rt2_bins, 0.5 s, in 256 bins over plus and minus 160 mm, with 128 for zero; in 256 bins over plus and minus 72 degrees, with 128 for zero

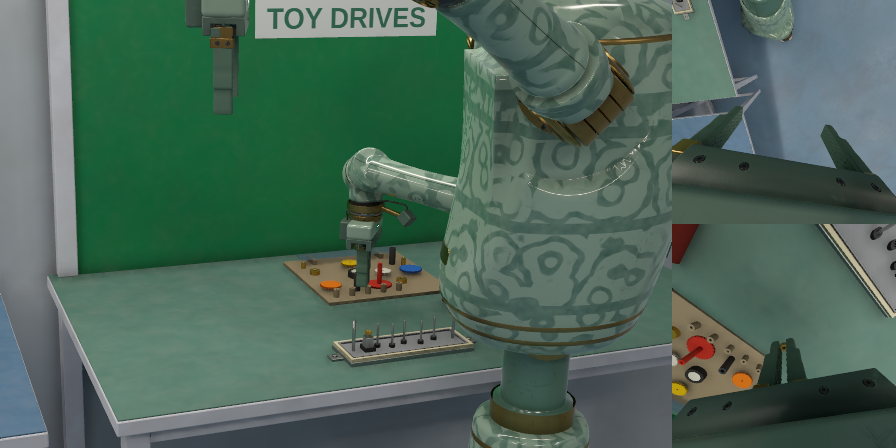R 228 -474 874, 0 -1 -100, 25 97 -1, 8. L 444 242 1337, 0 0 -100, 0 100 0, 110. Base. Camera 367 1528 1550, -4 -96 -27, -100 3 3

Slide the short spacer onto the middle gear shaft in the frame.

0 100 199 140 128 128 163 254 128 128 128 128 128 128 0 128 128 128
